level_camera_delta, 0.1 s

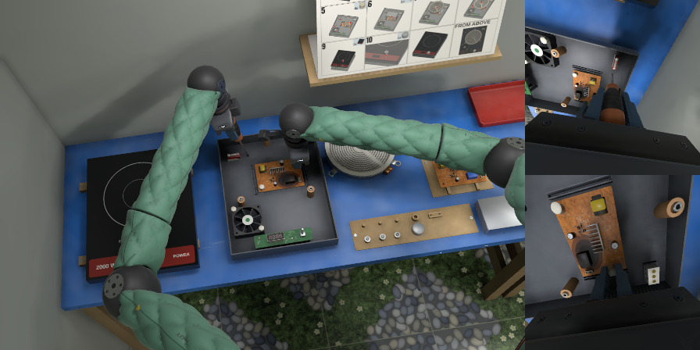R 31 1370 753, 1 100 0, -15 0 99, 13. L -137 1263 791, 21 98 0, -14 3 99, 29. Base. Camera 1415, -4 89 46, 100 5 0

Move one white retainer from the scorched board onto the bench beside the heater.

R500497500500500500487 L501505500500500500471
